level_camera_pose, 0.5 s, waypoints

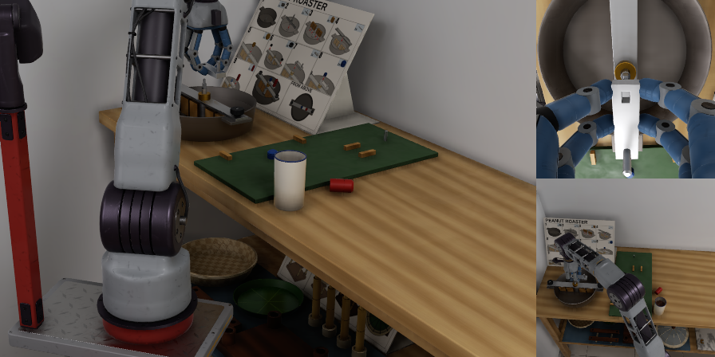R -128 510 1876, 0 100 2, 82 -1 57, 17, tips 18 -16 145, 18 17 145, -18 17 145, -18 -16 145. Camera 656, 1 38 92, 100 -2 0
R468627719500600502582499557017t500500500i500500500m500500500r500500500

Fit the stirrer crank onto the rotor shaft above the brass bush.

R468634719501600501582499557003t500525487i500462477m500462477r500538477
